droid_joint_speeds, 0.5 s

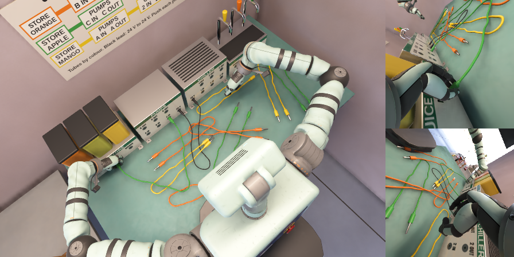R joints 43 86 -28 107 144 -83 -42, 445 -303 147, 12 1 -99, 1 100 1, 13, tips 15 22 91, 14 57 92, 5 37 62. L joints 75 69 -75 78 148 -67 -66, 558 270 50, 14 -1 -99, 1 100 -1, 13, tips 15 -26 105, 19 -51 106, 4 -51 106. Torso joints 211. Base. Camera 54 115 1104, 36 -17 -92, -64 -76 -10

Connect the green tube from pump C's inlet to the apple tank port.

[-0.01, 0.01, 0.00, 0.01, 0.00, 0.00, 0.00, 0.84, 0.000, 0.000, 0.000, 0.000, 0.000, 0.000, 0.000, 0.000, 0.000, -0.02, 0.05, 0.01, 0.11, -0.04, 0.07, 0.01, 0.74, -0.001, 0.008, 0.001, 0.000, -0.010, 0.001, 0.000, -0.010, 0.001, 0.000, 0.000, 0.000, 0.000]
